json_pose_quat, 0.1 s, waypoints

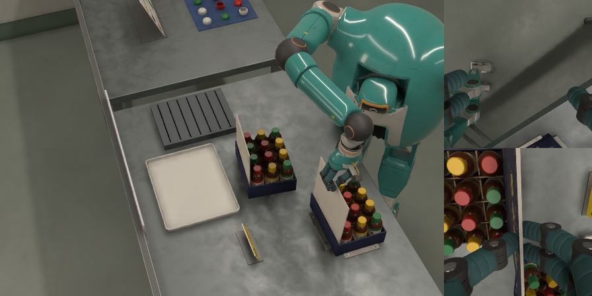R 499 17 241, 6 -15 -99, 74 -66 14, 0, tips 0 -7 145, 12 9 146, -12 8 146. L 296 483 287, 0 0 -100, 100 9 -1, 90, tips 0 54 146, 12 -53 147, -12 -53 147. Base. Camera 1555 322 1619, -56 -35 -75, -49 87 -4
{"right": {"position": [0.499, 0.017, 0.241], "rotation": [0.078, 0.910, 0.408, -0.003], "gripper": 0.000, "thumb": [0.000, -0.007, 0.145], "index": [0.012, 0.009, 0.146], "middle": [-0.012, 0.008, 0.146]}, "left": {"position": [0.296, 0.483, 0.287], "rotation": [0.002, -0.674, -0.738, 0.002], "gripper": 0.090, "thumb": [0.000, 0.054, 0.146], "index": [0.012, -0.053, 0.147], "middle": [-0.012, -0.053, 0.147]}, "base": [0.000, 0.000, 0.000]}

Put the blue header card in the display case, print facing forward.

{"right": {"position": [0.497, 0.012, 0.232], "rotation": [0.079, 0.910, 0.408, -0.003], "gripper": 0.001, "thumb": [0.000, 0.005, 0.139], "index": [0.012, 0.000, 0.142], "middle": [-0.012, 0.000, 0.143]}, "left": {"rotation": [0.001, -0.674, -0.738, 0.002]}}
